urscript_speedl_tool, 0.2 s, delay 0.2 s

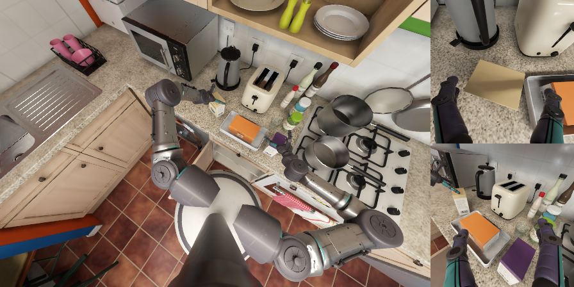R 267 559 254, -7 35 93, 97 -20 15, 83, tips 0 -50 96, 8 49 97, -8 49 97. L 6 656 527, 45 71 54, 76 0 -65, 83, tips 0 58 91, 8 -57 92, -8 -57 92. Camera 1720, 0 93 36, 100 0 0

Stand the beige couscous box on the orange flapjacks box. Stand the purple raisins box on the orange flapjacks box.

speedl(in_tool([-0.083, 0.016, 0.027, -0.38, -0.22, 0.39]), a=5) # right
rq_move(0) # right
set_thumb([0.000, 0.000, 0.000]) # right
set_index([0.000, 0.000, 0.000]) # right
set_middle([0.000, 0.000, 0.000]) # right
speedl(in_tool([-0.011, 0.011, -0.015, 0.53, 0.07, -0.47]), a=5) # left
rq_move(0) # left
set_thumb([0.000, 0.000, 0.000]) # left
set_index([0.000, 0.000, 0.000]) # left
set_middle([0.000, 0.000, 0.000]) # left
